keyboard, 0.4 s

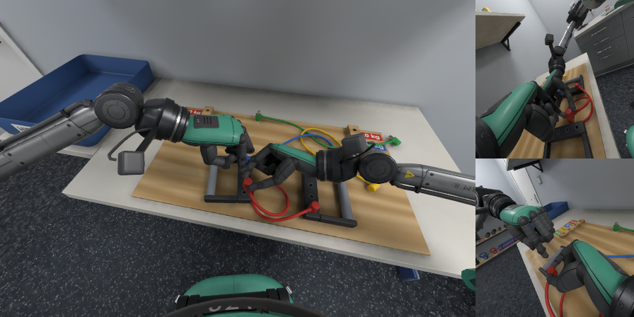R 31 337 204, -77 54 -34, -43 -3 90, 6, tips 15 32 124, 16 61 125, 7 45 63, -10 42 56, -22 41 51. L 7 301 214, 35 94 -3, -92 34 -18, 0, tips 21 -44 80, 18 -47 124, 6 -44 74, -10 -40 67, -23 -39 60. Base. Camera 436, 1 79 61, 100 -1 0

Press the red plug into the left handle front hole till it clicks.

R> a1 f8 w1 x6 L> d7 f6 s1
